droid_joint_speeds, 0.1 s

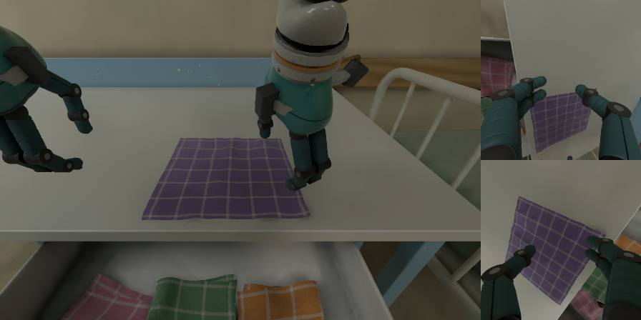R joints 82 41 -80 110 -125 82 64, 472 -61 883, 40 -2 -91, -83 -44 -36, 78, tips 0 -48 146, 12 47 147, -12 47 147. L joints 98 72 -104 122 -117 56 82, 462 233 907, 39 0 -92, 92 0 39, 45, tips 0 32 146, 12 -30 147, -12 -31 147. Torso joints 484. Base. Head 0 34. Camera 197 0 1058, 83 0 -56, 0 -100 0

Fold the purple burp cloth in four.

[0.02, 0.00, 0.00, 0.13, -0.03, 0.09, 0.12, 0.38, 0.000, 0.000, 0.000, 0.000, 0.000, 0.000, 0.000, 0.000, 0.000, 0.01, 0.10, 0.00, 0.16, -0.09, 0.03, 0.08, 0.64, 0.000, 0.000, 0.000, 0.000, 0.000, 0.000, 0.000, 0.000, 0.000, 0.000, -0.092, 0.021, 0.00, 0.00, 0.00]
